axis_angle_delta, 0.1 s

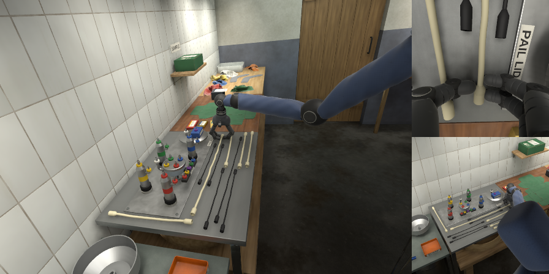R 676 -970 2, 5 -9 -99, 92 -38 8, 13, tips 0 -19 157, 15 15 159, -15 17 160. Base. Camera 882 290 701, -7 -88 -47, -98 14 -12

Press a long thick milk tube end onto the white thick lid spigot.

position: 0.0 0.0 -0.1; rotation: -0.19 -0.96 -0.22 0.1; gripper: 0.0; thumb: 0.0 0.3 -0.1; index: 0.0 -0.2 -0.1; middle: 0.0 -0.4 -0.1
base: 0.0 0.0 0.0
